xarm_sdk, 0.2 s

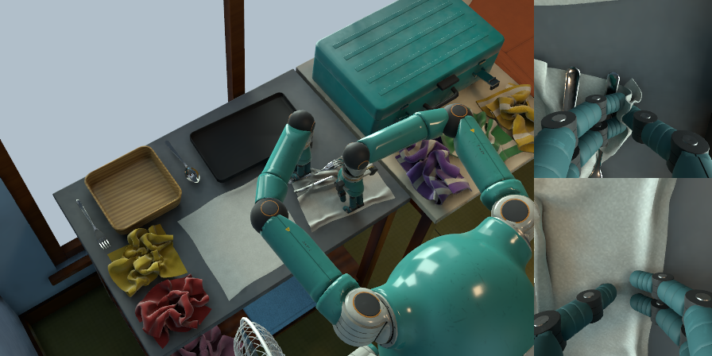R 450 -23 797, -2 0 -100, -100 1 2, 11, tips 0 -14 145, 12 14 146, -12 14 146. L 608 46 804, -2 0 -100, 100 -2 -2, 0, tips 0 6 146, 12 -5 147, -12 -3 147. Base. Camera -211 707 2466, 43 -29 -85, -53 -85 2
right.set_servo_cartesian([449.9, -22.7, 796.8, 178.7, 0.2, -90.8])
right.set_gripper_position(75)
right.move_thumb(0.0, -14.4, 145.1)
right.move_index(11.5, 14.2, 146.5)
right.move_middle(-11.5, 13.5, 146.4)
left.set_servo_cartesian([607.8, 46.0, 803.8, -178.8, -0.2, 88.9])
left.set_gripper_position(0)
left.move_thumb(0.0, 6.0, 146.3)
left.move_index(11.5, -4.9, 147.4)
left.move_middle(-11.5, -3.4, 147.0)
base.move(0.0, 0.0, 0.0)

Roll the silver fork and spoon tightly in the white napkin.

right.set_servo_cartesian([449.7, -22.7, 789.9, 178.2, 0.2, -90.7])
right.set_gripper_position(120)
right.move_thumb(0.0, -21.4, 147.1)
right.move_index(11.5, 14.5, 146.6)
right.move_middle(-11.5, 13.9, 146.5)
left.set_servo_cartesian([608.5, 46.2, 802.3, -178.8, -0.2, 88.9])
left.set_gripper_position(1)
left.move_thumb(0.0, -22.9, 128.8)
left.move_index(11.5, 18.5, 134.7)
left.move_middle(-11.5, 18.6, 135.4)
base.move(0.1, 0.0, 0.0)
